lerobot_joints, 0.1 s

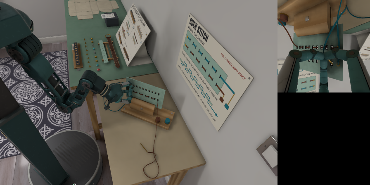R joints 68 13 139 3 -102 -91, 342 -355 160, 84 -25 -48, 47 77 42, 0, tips 0 -7 136, 8 5 137, -8 5 137. Torso joints 579. Base. Camera -194 -753 889, 56 37 -74, 59 -81 4
{"j1.pos": 67.5, "j2.pos": 12.6, "j3.pos": 139.1, "j4.pos": 3.1, "j5.pos": -101.7, "j6.pos": -90.8, "grip.pos": 0, "thumb_x.pos": 0.0, "thumb_y.pos": -6.9, "thumb_z.pos": 136.5, "index_x.pos": 8.1, "index_y.pos": 4.7, "index_z.pos": 136.9, "middle_x.pos": -8.0, "middle_y.pos": 4.6, "middle_z.pos": 136.9, "t1.pos": 578.9, "forward.pos": 0.0, "left.pos": 0.0, "turn_left.pos": 0.0}

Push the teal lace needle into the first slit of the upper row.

{"j1.pos": 69.3, "j2.pos": 13.9, "j3.pos": 139.0, "j4.pos": 8.3, "j5.pos": -101.9, "j6.pos": -92.6, "grip.pos": 0, "thumb_x.pos": 0.0, "thumb_y.pos": -4.1, "thumb_z.pos": 134.6, "index_x.pos": 3.3, "index_y.pos": 1.8, "index_z.pos": 133.7, "middle_x.pos": -2.6, "middle_y.pos": 2.0, "middle_z.pos": 133.7, "t1.pos": 578.9, "forward.pos": 0.0, "left.pos": 0.0, "turn_left.pos": 0.0}
